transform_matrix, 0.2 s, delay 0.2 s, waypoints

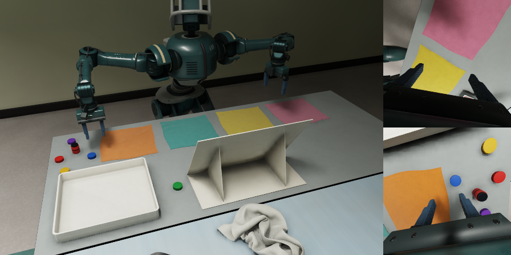R 200 -604 93, 6 -1 -100, -25 -97 0, 57. L 399 250 170, -1 0 -100, 100 0 -1, 110. Base. Camera 1371 -813 807, -73 43 -53, 52 85 -2
right matrix: 0.966 -0.250 0.059 0.200 -0.250 -0.968 -0.011 -0.604 0.059 -0.004 -0.998 0.093; gripper: 0.057
left matrix: 0.005 1.000 -0.005 0.399 1.000 -0.005 0.003 0.250 0.003 -0.005 -1.000 0.170; gripper: 0.110
base: 0.000 0.000 0.000

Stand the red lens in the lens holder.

right matrix: 0.968 -0.250 0.004 0.146 -0.250 -0.968 0.004 -0.687 0.002 -0.005 -1.000 0.082
left matrix: 0.001 1.000 -0.006 0.399 1.000 -0.001 0.007 0.250 0.007 -0.006 -1.000 0.170
